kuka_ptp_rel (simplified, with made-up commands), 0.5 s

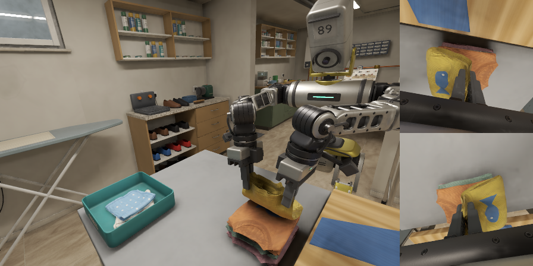R joints 85 7 -70 44 76 -91 -51, 610 -67 136, 8 13 -99, -99 8 -7, 7. L joints 90 1 -82 32 89 -87 -64, 617 48 138, 6 -14 -99, 99 -8 7, 6. Torso joints 338. Base. Camera 1031 168 460, -67 -67 -31, -69 72 -7

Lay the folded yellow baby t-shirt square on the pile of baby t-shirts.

R: PTP_REL {A1 -2.00, A2 -0.35, A3 -0.82, A4 -0.71, A5 -2.52, A6 4.58, A7 -0.38}
R: GRIP(4.1)
L: PTP_REL {A1 -2.33, A2 -0.24, A3 -0.24, A4 -0.72, A5 -2.04, A6 5.00, A7 -1.57}
L: GRIP(4.9)
